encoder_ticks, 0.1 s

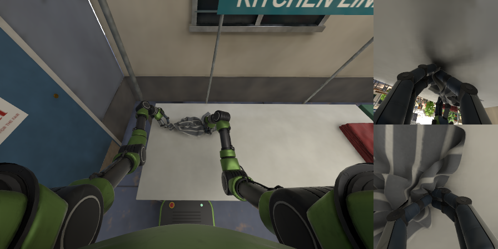R joints -2 14 88 26 -74 137, 600 -158 798, -2 -2 -100, -71 -70 3, 0, tips 0 -16 144, 12 1 145, -12 -2 144. L joints 6 33 55 43 -72 159, 648 145 802, -31 -49 -81, 92 -37 -13, 0, tips 0 9 146, 12 -7 147, -12 -5 147. Torso joints 598. Base. Head 0 55. Camera 105 1 1593, 57 0 -82, 0 -100 0
2023,2213,3050,2340,1208,3606,0,0,-16,144,12,1,145,-12,-2,144,2117,2420,2675,2537,1233,3860,0,0,9,146,12,-7,147,-12,-5,147,598,0,0,2048,2048,2674

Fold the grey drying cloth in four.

2022,2214,3043,2336,1208,3606,0,0,12,128,12,-21,131,-12,-22,132,2117,2420,2672,2538,1235,3858,0,0,3,146,12,0,147,-12,-1,147,598,0,0,2048,2048,2672
